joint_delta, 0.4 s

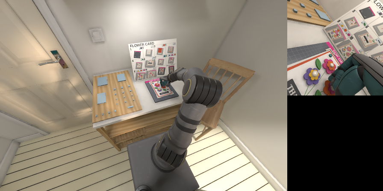R joints 51 22 20 103 40 36 -79, 501 -179 37, 5 1 -100, 96 27 5, 0, tips 18 37 68, 14 41 105, 5 36 62. Torso joints 430. Base. Head -18 50. Camera 13 135 578, 61 -20 -77, -31 -95 0

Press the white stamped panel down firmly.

R506510496487497509494500t500501500i500500500m500500500 B500500500 E501500
